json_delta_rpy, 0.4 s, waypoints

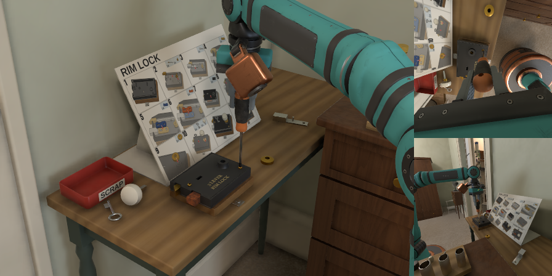R 712 15 223, 0 0 -100, -60 -80 0, 31. Base. Camera -200 497 725, 79 -35 -50, -40 -92 1

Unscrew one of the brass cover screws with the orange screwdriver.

{"arm": {"position": {"x": 1.0, "y": 0.4, "z": 6.3}, "rotation": {"roll": 0.1, "pitch": 0.1, "yaw": -13.3}, "grip": 0.21}, "base": {"forward": 0.0, "left": -0.2, "turn_left": 0.0}}
